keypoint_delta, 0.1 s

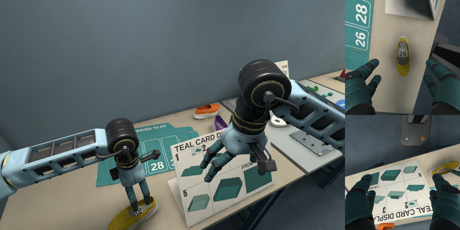R 145 344 247, 0 100 0, -99 0 -14, 112, tips 19 -66 131, 19 66 131, -19 66 131, -19 -66 131. L -116 488 273, 0 100 0, 50 0 -86, 90, tips 19 53 131, 19 -53 131, -19 -53 131, -19 53 131. Base. Head -8 37. Camera 666, 0 60 80, 100 0 0

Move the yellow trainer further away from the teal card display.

R500500500 L501502500497499503502499495t500498500i500502500m500502500r500498500
